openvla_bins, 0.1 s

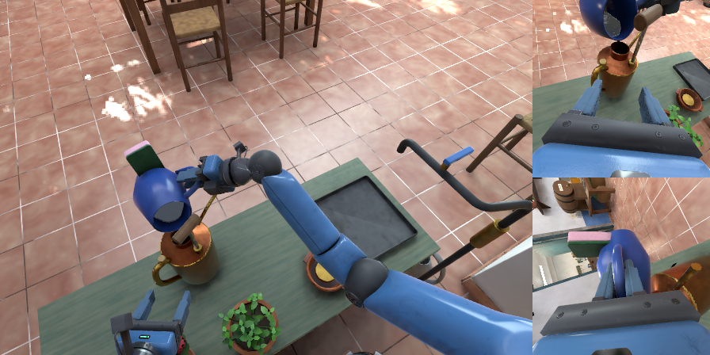R -201 6 740, -88 13 45, 45 51 73, 18. L -203 253 613, 4 -39 92, 100 1 -4, 66. Camera 902, -2 -57 -82

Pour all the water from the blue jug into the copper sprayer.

129 129 128 130 126 129 1 128 128 128 128 128 128 179
